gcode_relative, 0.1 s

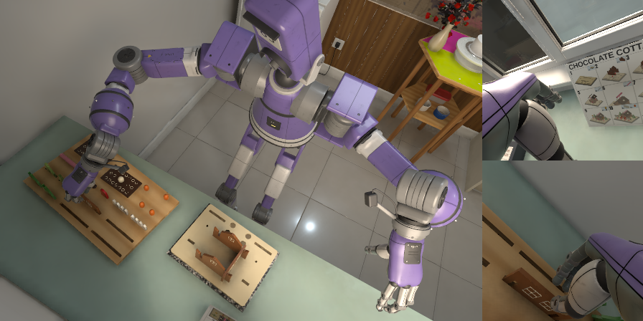R 555 -410 87, -4 -26 -97, 99 -13 0, 14, tips 14 32 125, 24 61 126, 6 61 125, -10 40 66. L 463 399 397, 0 0 -100, -86 -50 0, 96, tips 15 12 123, 21 -106 124, 4 -106 125, -13 -107 122. Base. Camera 802 145 1057, -55 -16 -82, -47 87 14

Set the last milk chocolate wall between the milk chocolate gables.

T1 G91 G1 X-0.1 Y0.7 Z-3.9 A0.0 B0.0 C0.0 S13.0
